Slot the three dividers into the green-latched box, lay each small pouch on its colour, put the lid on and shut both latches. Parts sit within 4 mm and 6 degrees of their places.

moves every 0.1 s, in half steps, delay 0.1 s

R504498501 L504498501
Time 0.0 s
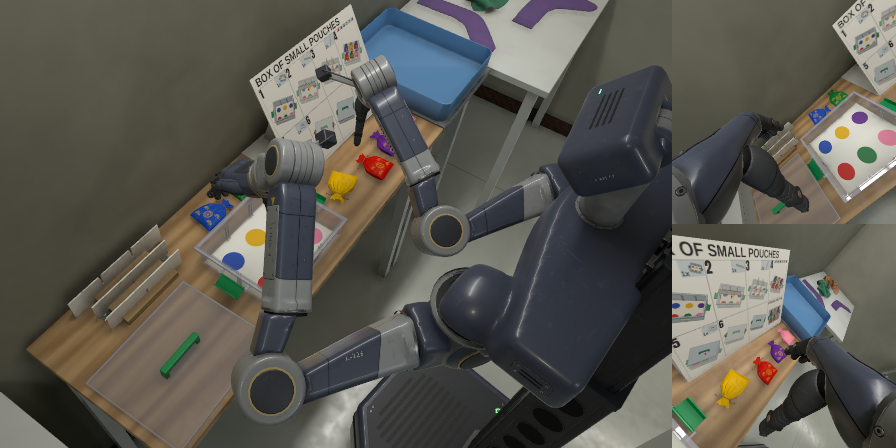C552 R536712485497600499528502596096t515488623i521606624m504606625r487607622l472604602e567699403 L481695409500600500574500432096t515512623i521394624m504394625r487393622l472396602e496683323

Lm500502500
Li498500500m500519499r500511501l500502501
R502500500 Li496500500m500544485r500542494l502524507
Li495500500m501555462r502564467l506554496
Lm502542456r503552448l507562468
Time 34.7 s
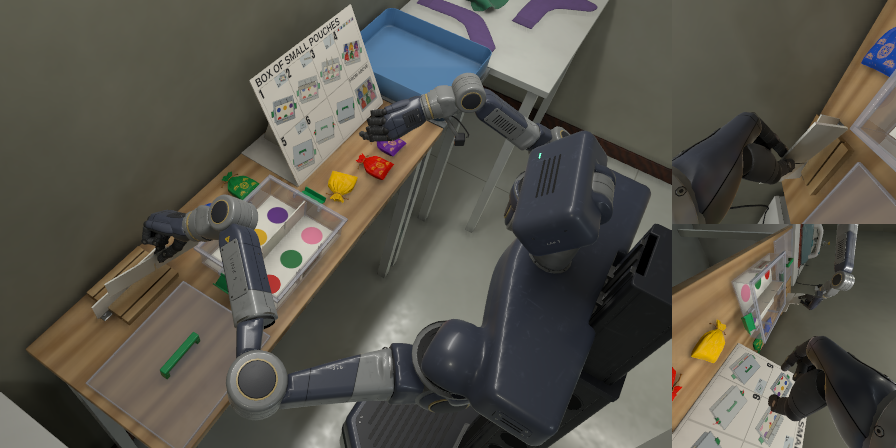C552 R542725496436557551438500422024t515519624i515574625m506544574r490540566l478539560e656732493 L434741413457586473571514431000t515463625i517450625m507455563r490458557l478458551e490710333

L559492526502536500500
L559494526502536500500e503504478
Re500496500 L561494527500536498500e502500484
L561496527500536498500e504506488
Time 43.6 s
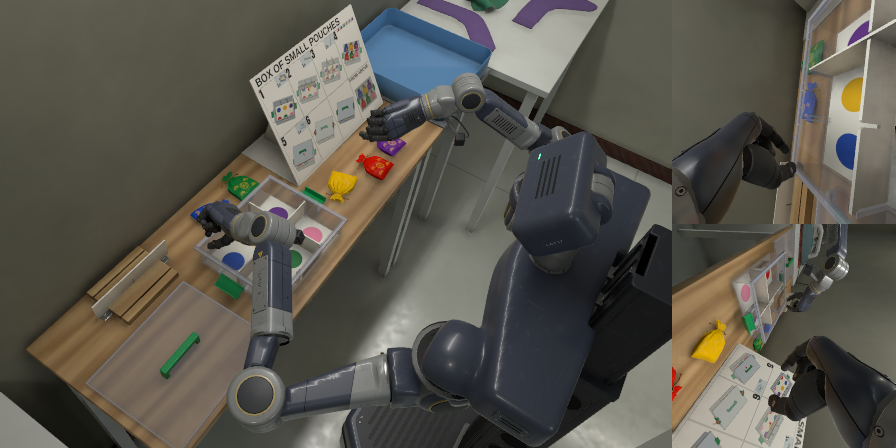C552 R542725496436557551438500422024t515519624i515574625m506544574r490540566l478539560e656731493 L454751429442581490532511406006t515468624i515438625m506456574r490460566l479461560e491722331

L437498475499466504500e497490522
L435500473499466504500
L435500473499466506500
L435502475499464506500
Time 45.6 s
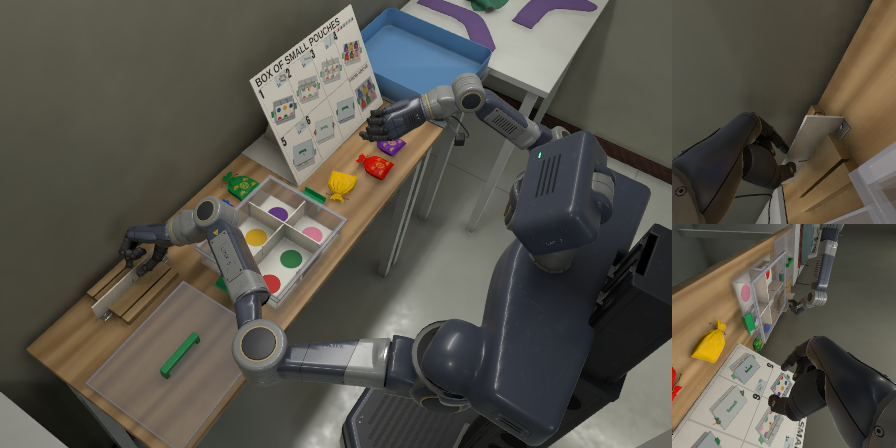C552 R542725496436557551438500422024t515519624i515574625m506544574r490540566l478539560e656731493 L417758414457576452583513446006t515468624i515438625m506456574r490460566l479461560e491721351

L502508500
L500502498
hold
Lt500496500i501504500
Lt500495500
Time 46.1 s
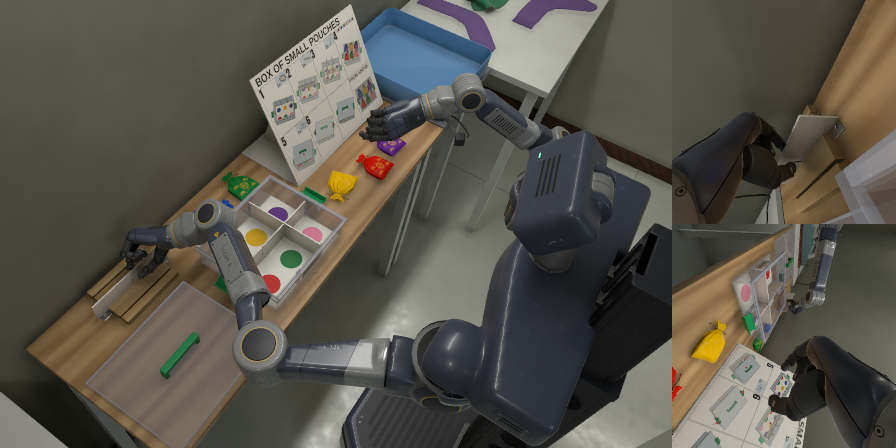C552 R542725496436557551438500422024t515519624i515574625m506544574r490540566l478539560e656731493 L417760414457576452583513446006t515468624i515438625m506456574r490460566l479461560e491722351

Li501504500
Lt500496500i500504500
Lt500496500i500504500
Lt500496500i500504500
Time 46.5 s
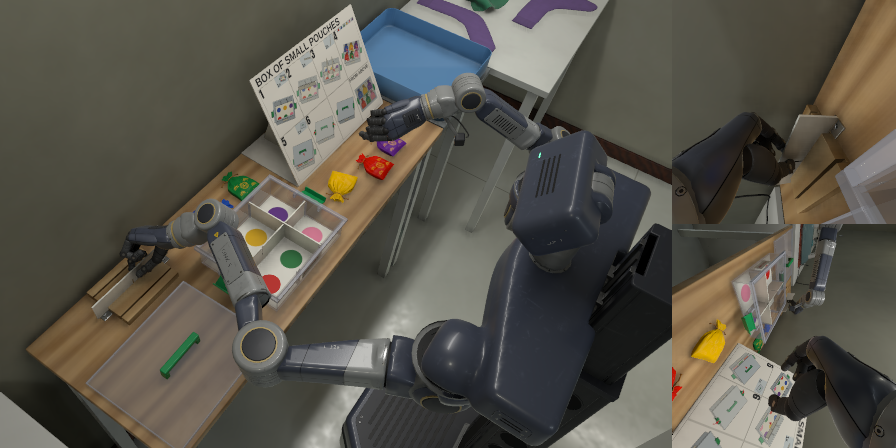C552 R542725496436557551438500422024t515519624i515574625m506544574r490540566l478539560e656731493 L417760414457576452583513446000t515463624i516443625m506456574r490460566l479461560e491722351

Lt500496500i501505500
Lt500499499i500502499
Lt500495498i501506498m500500499r500500499l500500499
Lt501490496i502509496m500500497r500500497l501500497
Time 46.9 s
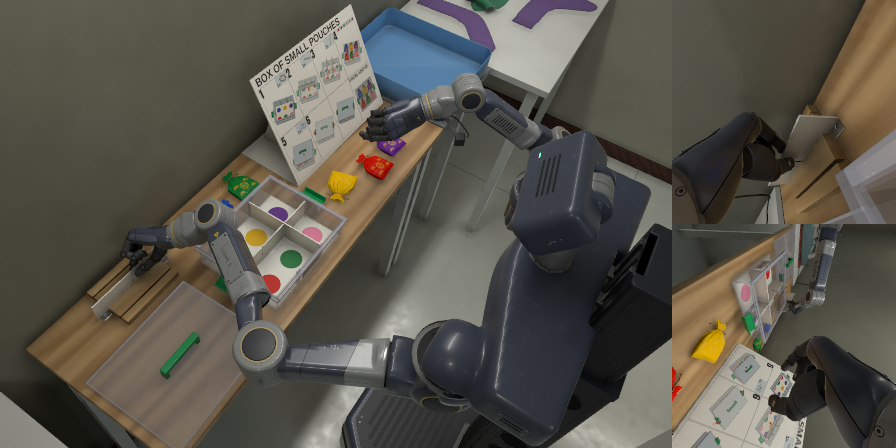C552 R542725496436557551438500422024t515519624i515574625m506544574r490540566l478539560e656731493 L417760414457576452583513446000t515461625i516446626m506456574r490460566l479461560e491722351

hold
Lt501490497i501509497m500500497r500500497l501499497
Lm500500497r500500497l501500497
Lm500500497r500500497
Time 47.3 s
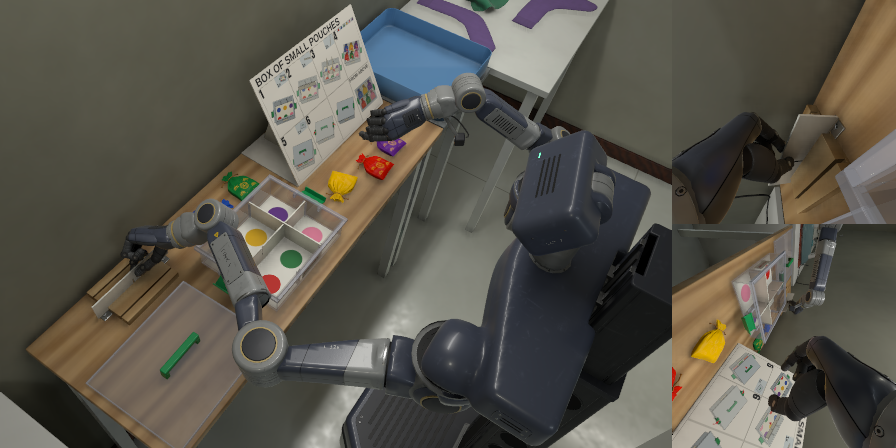C552 R542725496436557551438500422024t515519624i515574625m506544574r490540566l478539560e656731493 L417760414457576452583513446000t516460624i517446625m506456571r490460563l479461557e491722351

Lm500500497r500500497l500500498
L502496498
L502478498i502509496m500500497r500499497l500499498
L500458498
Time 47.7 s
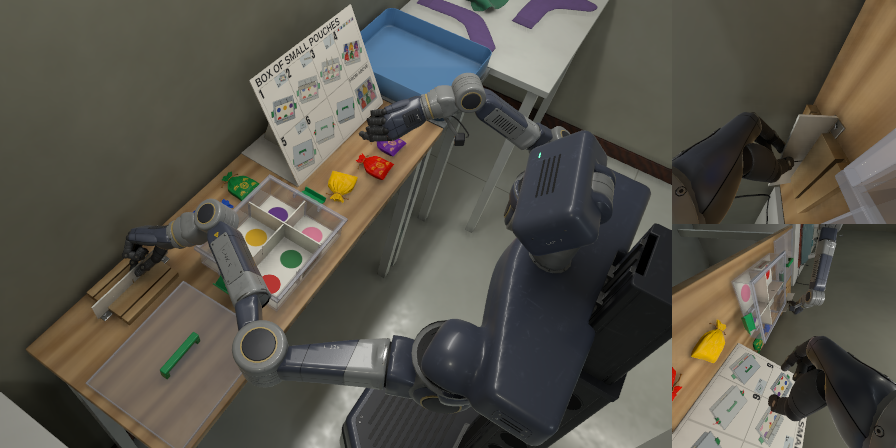C552 R542725496436557551438500422024t515519624i515574625m506544574r490540566l478539560e656731493 L417760414457576452583513446000t515460624i516446626m506456568r490460560l479461554e491722351

L500440498m500500497l500499498
L504430499500502500500e498466500
L522434501500514500500m500499498r499499499l500499499e495466479
L538446503500526500500
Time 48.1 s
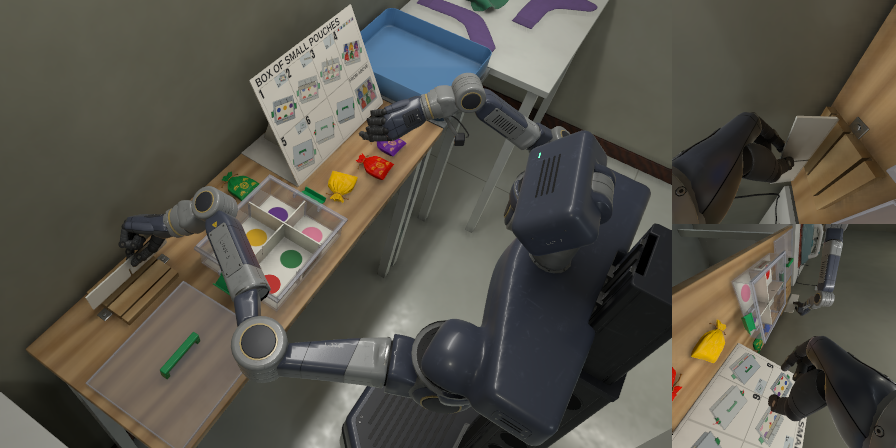C552 R542725496436557551438500422024t515519624i515574625m506544574r490540566l478539560e656731493 L418748414456576452583513446000t515459624i517446625m506456565r491459557l479459552e490717351

L550466503500532500500
L556482506502534500500m500500499r500498499
L558492506502536500500
L557494508500536498500
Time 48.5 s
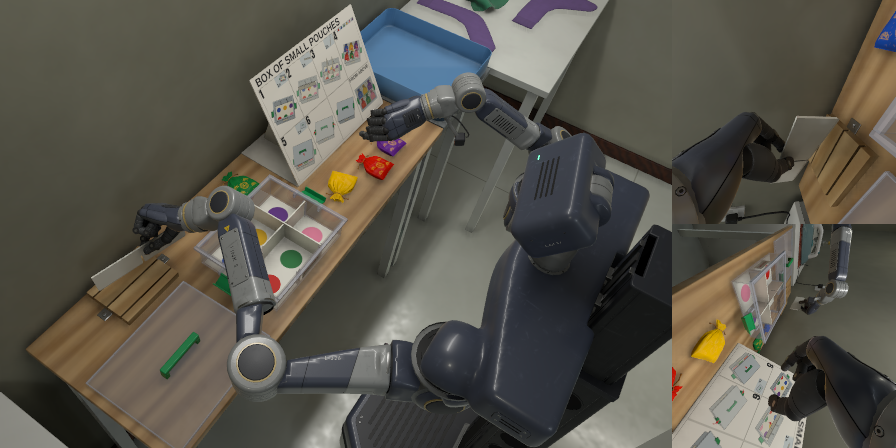C552 R542725496436557551438500422024t515519624i515574625m506544574r490540566l478539560e656732493 L427740416446576463569514429000t515459624i517446625m506455563r490458557l478459551e490715339

L557494508500536498500
L557496508500536498500e506502454
L558496506500536498500e508504459
L558496506500536498500e509510463
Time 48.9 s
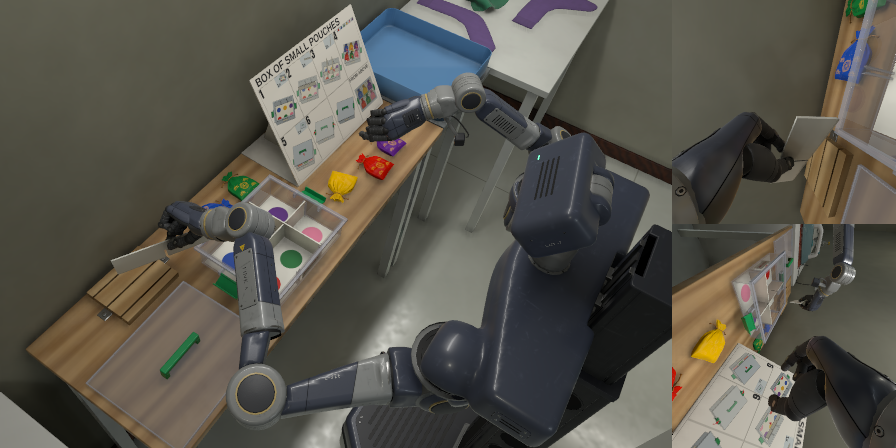C552 R542725496436557551438500422024t515519624i515574625m506544574r490540566l478539560e656732493 L439739418439576479547514413000t515459624i517446625m506455563r490457556l478459551e491716329

L557496508502536498500e509510465
L557498508502534500500
L555498508500534500500
L555496508500536498500
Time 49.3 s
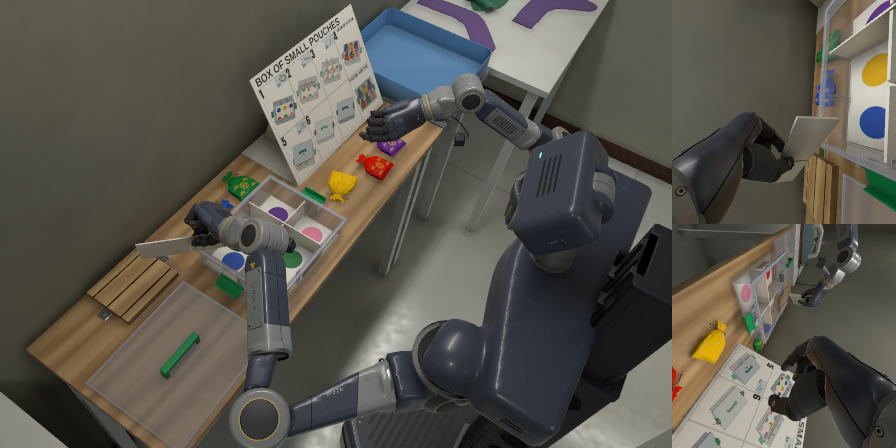C552 R542725496436557551438500422024t515519624i515574625m506544574r490540566l478539560e656731493 L452739421436577497522514403000t515459624i517446625m506455563r490457556l478459551e492718321

L556498506500536498500
L556500506500536498500
L555500508500536498500e507504477
L555500508500536498500e506502483
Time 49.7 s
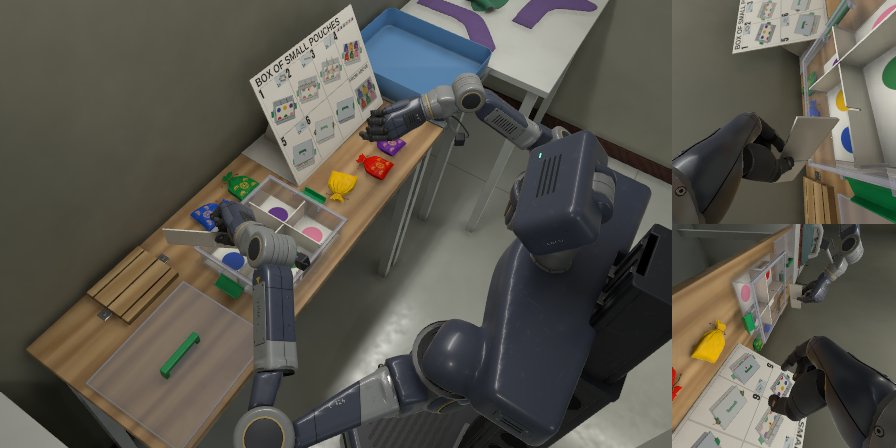C552 R542725496436557551438500422024t515519624i515574625m506544574r490540566l478539560e656731493 L464739423438577514495514401000t515459624i517446625m506455563r490457556l478459551e494720315

L555500508500536500500t502491497i501509497l500499500e506506487
L555500508500536500500
L553502507500536498500
L552502507500534498500
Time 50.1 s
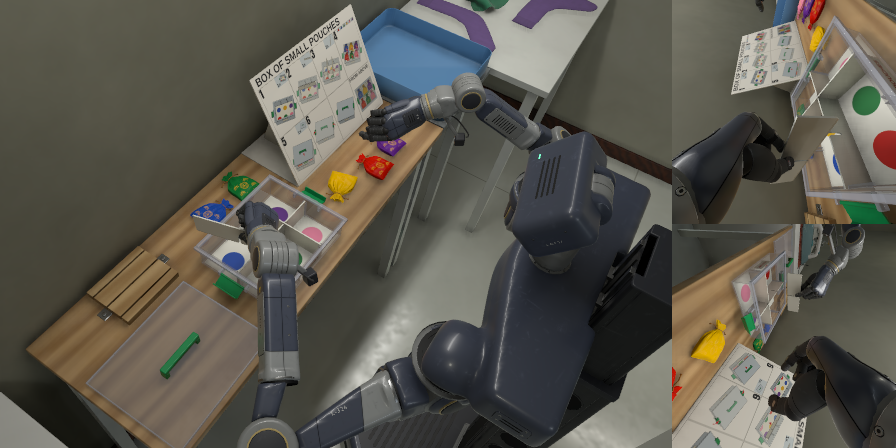C552 R542725496436557551438500422024t515519624i515574625m506544574r490540566l478539560e656731493 L476739426444577530468514406000t516459624i517446625m506455563r490457556l478458551e496721312

L544506506500530498500
L532506504500522500500
L516502502500512500500
L506500499
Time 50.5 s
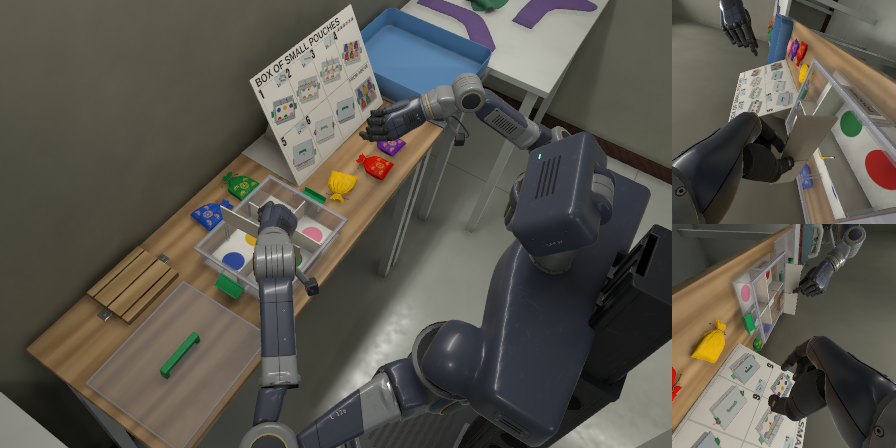C552 R542725496436557551438500422024t515519624i515574625m506544574r490540566l478539560e656731493 L486740428452578542449514415000t516459624i517446625m506455563r490457556l478458551e496726312

L502500498
hold
hold
L498506500498500500500
L498512500496500501500
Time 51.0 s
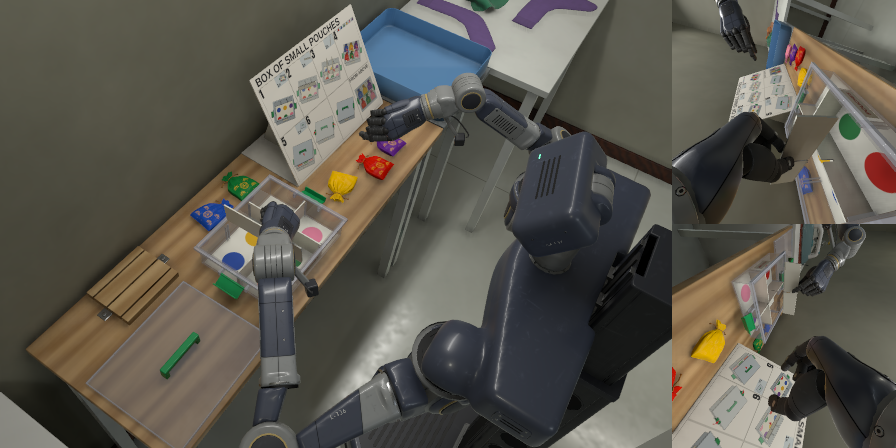C552 R542725496436557551438500422024t515519624i515574625m506544574r490540566l478539560e656731493 L487740428453578542447514416000t516459624i517446625m506455563r490457556l478458551e496726312

L498516500e500496502
L500514500
L500512498
L500510498
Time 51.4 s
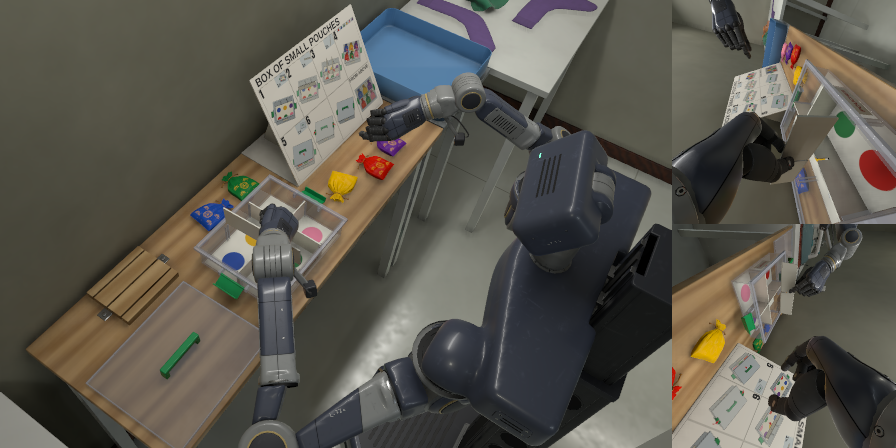C552 R542725496436557551438500422024t515519624i515574625m506544574r490540566l478539560e656731493 L486744428453578541447512416000t516459624i517446625m506455563r490457556l478458551e496726312

L498506500500498502500
L498504502
L502506500501500504500
L503508496503500506500
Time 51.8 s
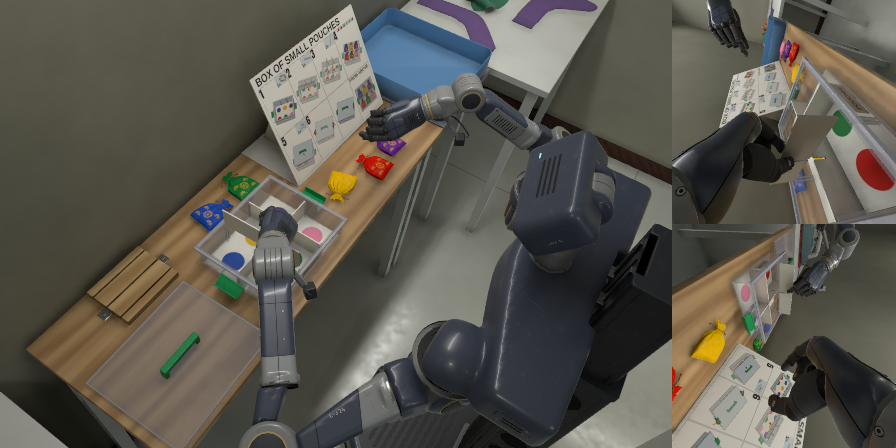C552 R542725496436557551438500422024t515519624i515574625m506544574r490540566l478539560e656731493 L485745429452578540448512415000t516459624i517446625m506455563r490457556l478458551e496727313

L505508497505500507500
L505508497505500505500
hold
hold
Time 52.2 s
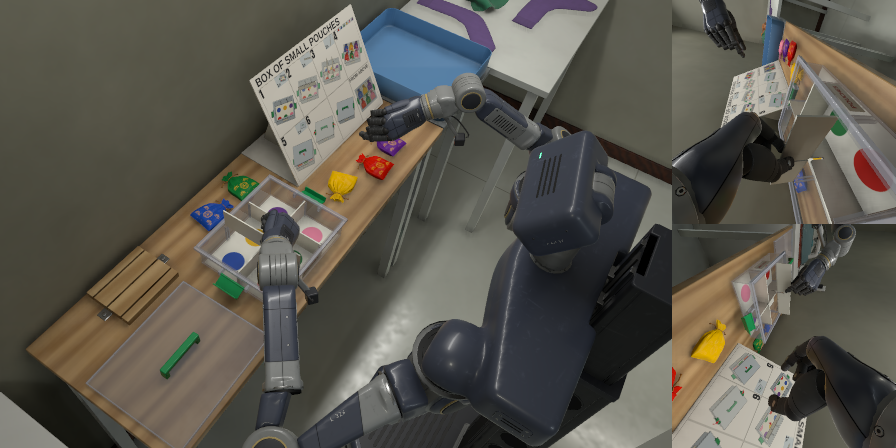C552 R542725496436557551438500422024t515519624i515574625m506544574r490540566l478539560e656731493 L486747428449575543447512416000t516459624i517446625m506455563r490457556l478458551e498730311

hold
L502506498
L502514498500502502500
L502520498
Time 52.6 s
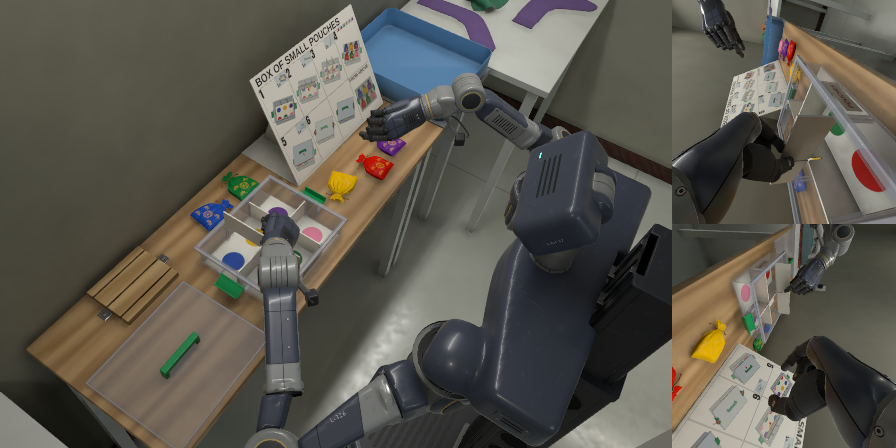C552 R542725496436557551438500422024t515519624i515574625m506544574r490540566l478539560e656731493 L486749428449574543447512416000t516459624i517446625m506455563r490457556l478458551e498730311

L502522498
L502528498
L502532498
L502532498e505510497
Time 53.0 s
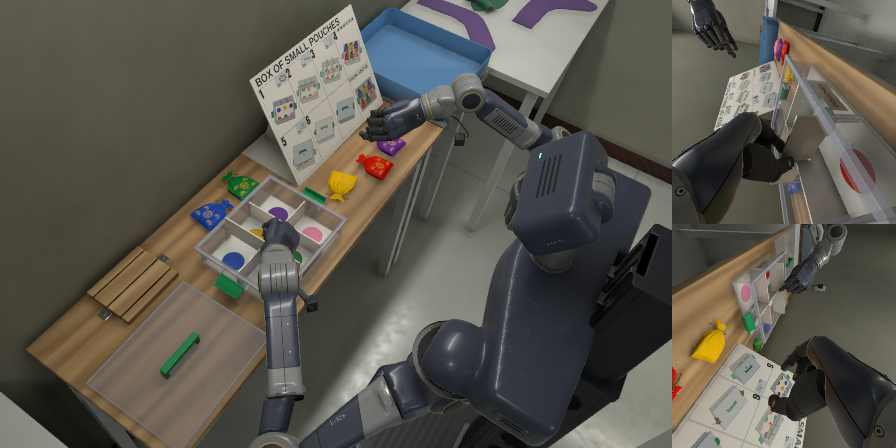C552 R542725496436557551438500422024t515519624i515574625m506544574r490540566l478539560e656731493 L486754428449574543446512416000t516459624i517446625m506455563r490457556l478458551e499734310

L502528498e504508499
L500520498
L500514498t502493498i501507498
L500508498t500498499i500502499
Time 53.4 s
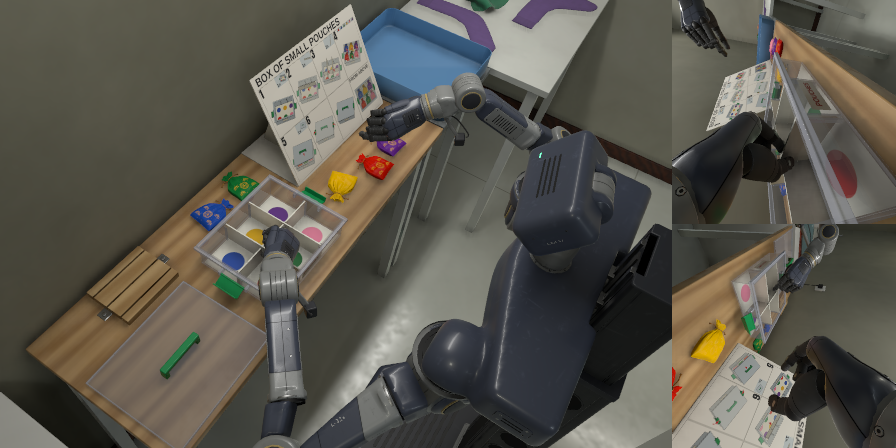C552 R542725496436557551438500422024t515519624i515574625m506544574r490540566l478539560e656731493 L486760428448574543446512416000t516459624i517446625m506455563r490457556l478458551e500736310

Lt500501500i500499500
Lt500502500i500498500
Lt500503500i500497500
Lt500504500i499496500
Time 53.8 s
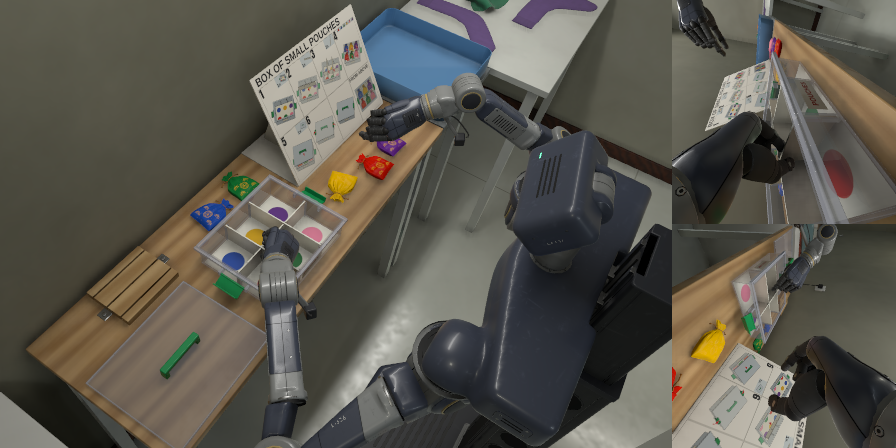C552 R542725496436557551438500422024t515519624i515574625m506544574r490540566l478539560e656731493 L486761428448574543446512416000t515461624i517444626m506455563r490457556l478458551e501737309

Lt500505500i499495500m500501505r500502503l501502502
Lt500504500m500501504r500503504l500501503
Lt500503500m500501508r500502506l500501504
Ll500501503
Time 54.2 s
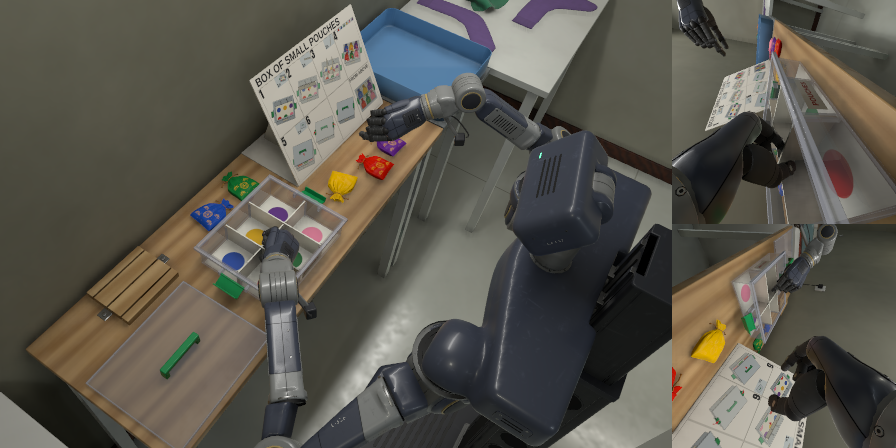C552 R542725496436557551438500422024t515519624i515574625m506544574r490540566l478539560e656731493 L486761428448574543446512416003t515466624i516439626m506456567r490459559l478459553e501737309

Lm500499504l501502504
Lm500500502r500500502
Lm500500502r500500502l501501503
Lm500500502r500500502
Lm500500502r500500502
R504498499 L502496498r500500502l500500501
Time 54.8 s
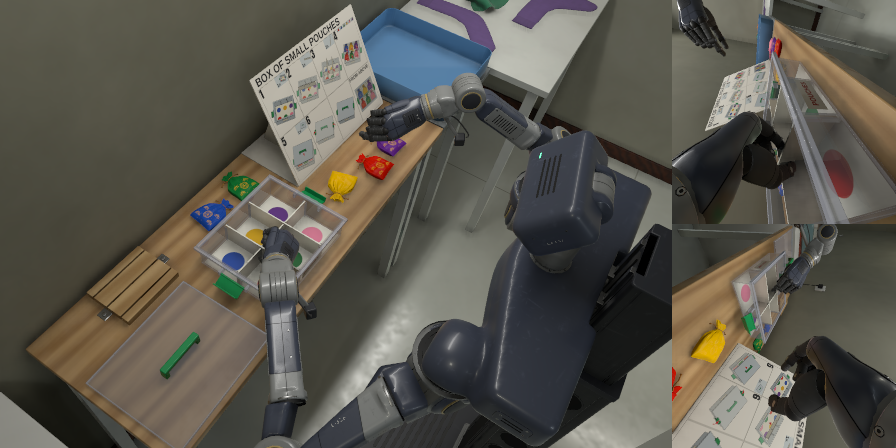C552 R542725496436557551438500422024t515519624i515574625m506544574r490540566l478539560e656731493 L486761428448574543446512416005t515467624i516439626m506456573r490460565l479461559e501737309

R514490504499500496500 L502478498
R527482510495500491500 L504460501498498498500
R548480519490500486500 L512462514495486495500
R565482525486500484500 L521474527493474491500
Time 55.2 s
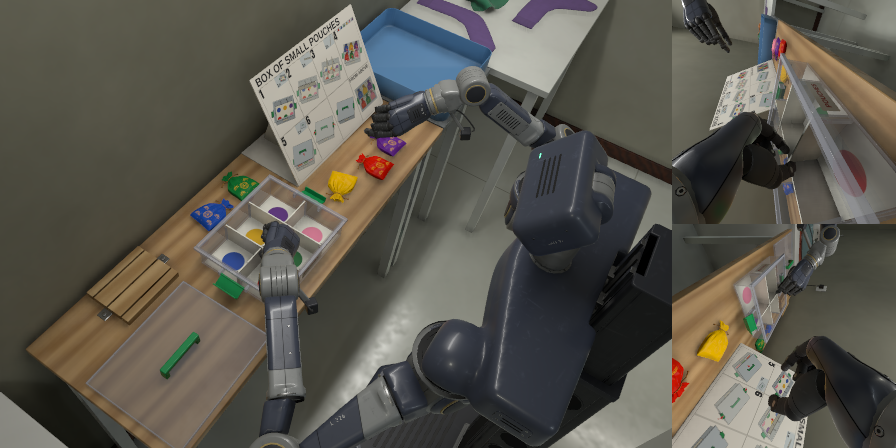C552 R547723498438561549438501422024t515519624i515574625m506544574r490540566l478539560e657729493 L486756428449575541448511415004t515467624i516439626m506457574r490460566l479461560e500735310

R579486531486500482500 L525482536493468489500
R584492534485500480500e534478485 L527488538493466489500t499504500i499496500
R586496534483500479500e532476484 L529490540493466489500t499513500i499487500
R584498534485500480500e524478487 L527490538496466487500t500518500i500482500
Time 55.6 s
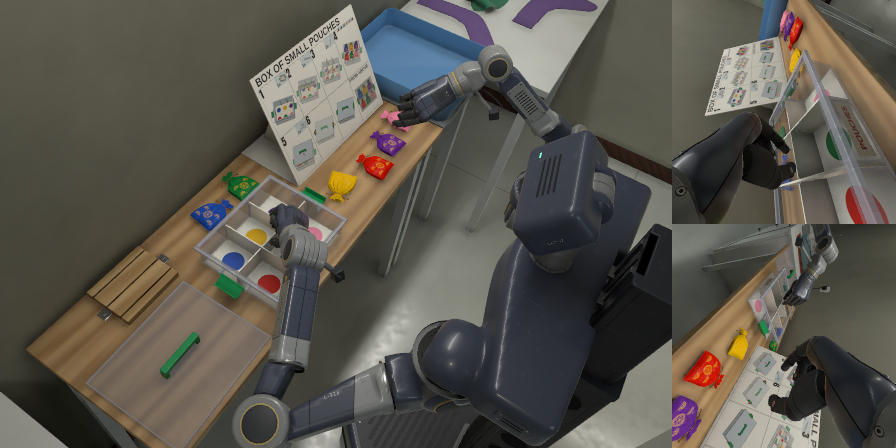C552 R564721505448574542438500422024t515519624i515574625m506544574r490540566l478539560e663726490 L492753436447581524471509405007t515469624i515437626m506457574r490460566l479461560e494729323

R577504531487500480500e517482490 L527492538496466487500i500486500
R567508525486500482500e517484490 L525494538498466488500
R548512519490502486500 L525494538498466488500
R529514510493502491500 L525494536498466488500e503478583
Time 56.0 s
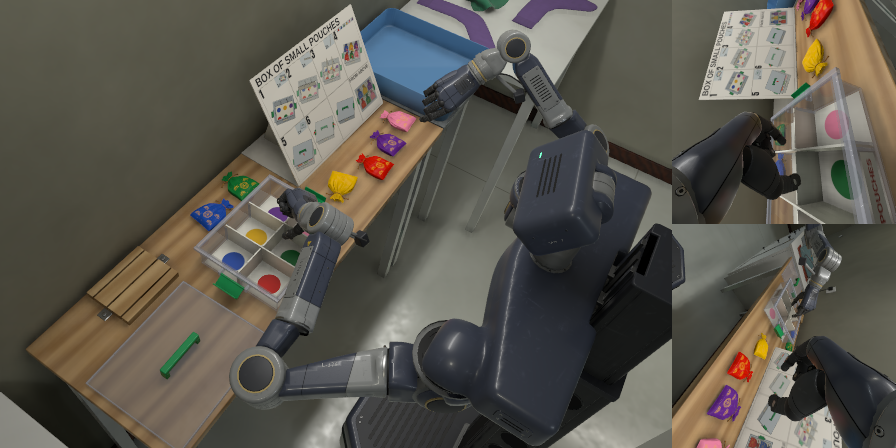C552 R580723511458584533438500422024t515519624i515574625m506544574r490540566l478539560e669722487 L497751444451587509497508400032t515485624i515421626m506457574r490460566l479461560e491726341

R514508504497500494500 L525494536500466488500
L525494536500466488500
L526496534502468486500
L526496534502468486500
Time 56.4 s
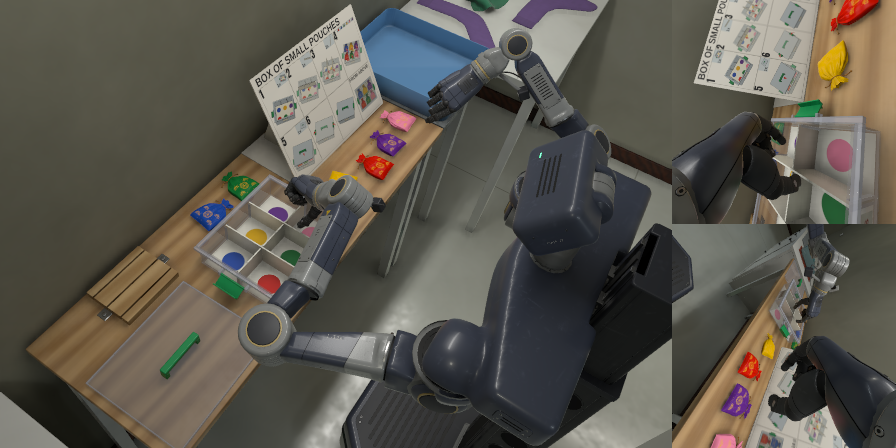C552 R583724512461587531438500422024t515519624i515574625m506544574r490540566l478539560e669722487 L503750452459591496523506403032t515486624i515421626m506457574r490460566l479461560e492722359

L525496536504466488500
L525496536504466488500
L526496534504468488500
L524496534506468489500e531490557
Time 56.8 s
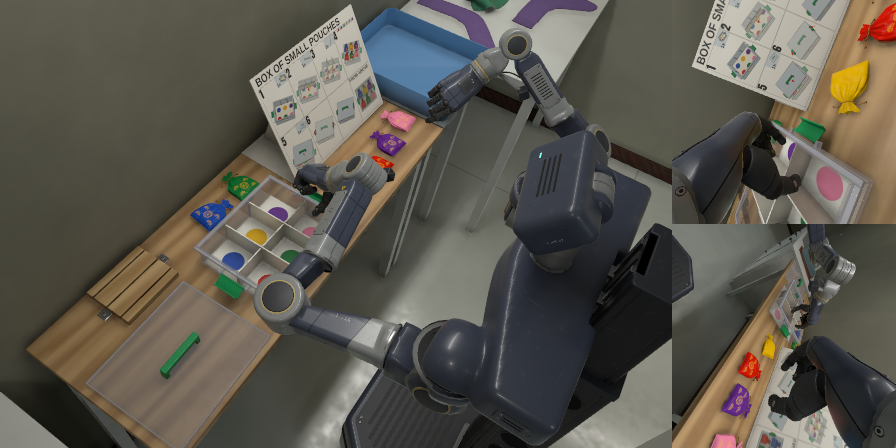C552 R583724512461587531438500422024t515519624i515574625m506544574r490540566l478539560e669722487 L509750460471595489547505412032t515486624i515421626m506457574r490460566l479461560e498721374

L524498534506468489500e531488553
L524498534508468489500
L526498532508466489500
L524498532508466489500
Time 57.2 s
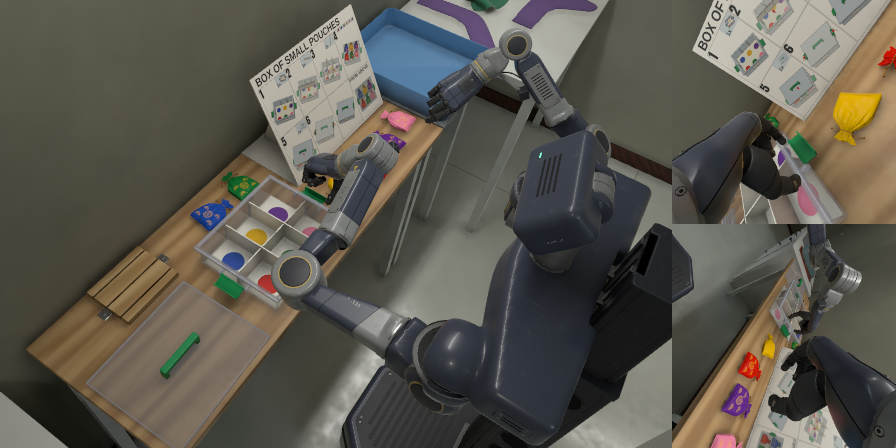C552 R583724512461587531438500422024t515519624i515574625m506544574r490540566l478539560e669722487 L515750468482598488568503427032t515486624i515421626m506457574r490460566l479461560e505719385

L524500532509468491500
L524500532509468491500
L526502532509466491500
L526502532511466493500
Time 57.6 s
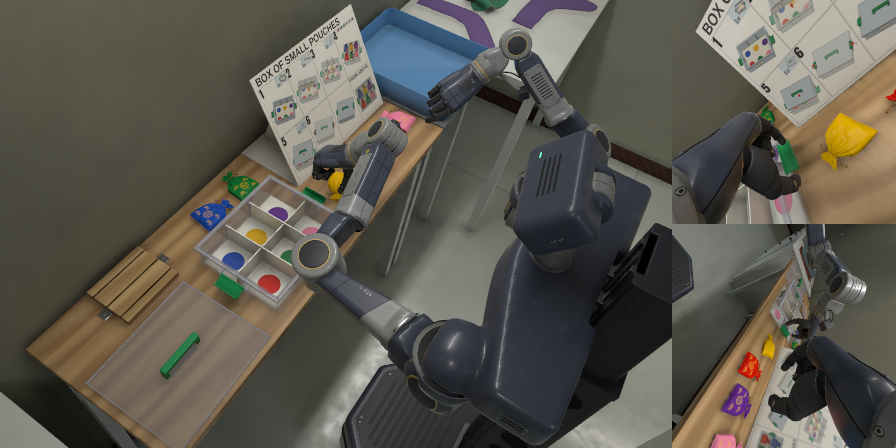C552 R583724512461587531438500422024t515519624i515574625m506544574r490540566l478539560e669722487 L521750476493599490584501446032t515486624i515421626m506457574r490460566l479461560e513719395

L524504532513468494500
L522508527511468493500
L517524521509474495500
L512538514506482497500e524510515
